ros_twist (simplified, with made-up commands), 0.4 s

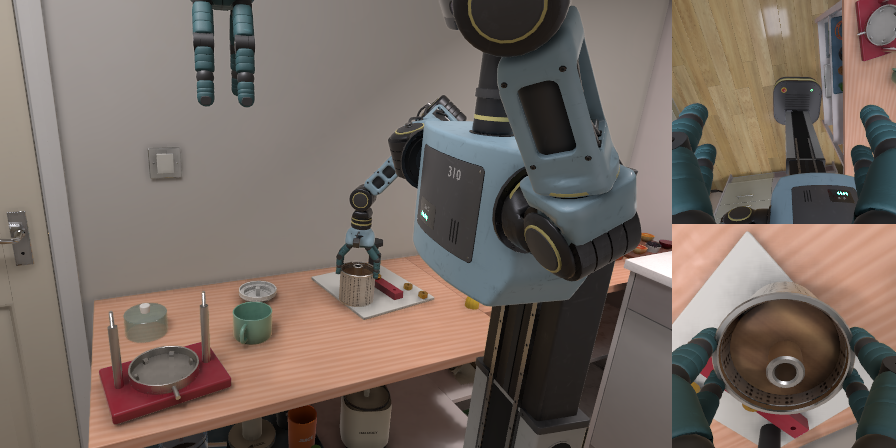R 63 -580 907, 1 0 -100, 91 -42 0, 93, tips 19 -55 132, 19 55 132, -19 55 132, -19 -55 132. L 456 122 1456, 0 0 -100, 0 -100 0, 112, tips 19 66 131, 19 -66 131, -19 -66 131, -19 66 131. Base. Camera 472 667 1490, -25 -91 -32, -97 24 5

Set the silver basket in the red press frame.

right_twist: {linear: {x: 0.040, y: 0.018, z: 0.115}, angular: {x: 0.00, y: 0.01, z: 0.11}}
right_gripper: {position: 0.079}
right_thumb: {thumb_x: 0.000, thumb_y: 0.000, thumb_z: 0.000}
right_index: {index_x: 0.003, index_y: 0.000, index_z: 0.000}
right_middle: {middle_x: 0.000, middle_y: 0.000, middle_z: 0.000}
right_ring: {ring_x: 0.003, ring_y: 0.001, ring_z: 0.001}
left_twist: {linear: {x: 0.001, y: -0.001, z: 0.000}, angular: {x: 0.00, y: 0.00, z: 0.00}}
left_gripper: {position: 0.112}
left_thumb: {thumb_x: 0.000, thumb_y: 0.000, thumb_z: 0.000}
left_index: {index_x: 0.000, index_y: 0.000, index_z: 0.000}
left_middle: {middle_x: 0.000, middle_y: 0.000, middle_z: 0.000}
left_ring: {ring_x: 0.000, ring_y: 0.000, ring_z: 0.000}
cmd_vel: {linear: {x: 0.000, y: 0.000}, angular: {z: 0.000}}
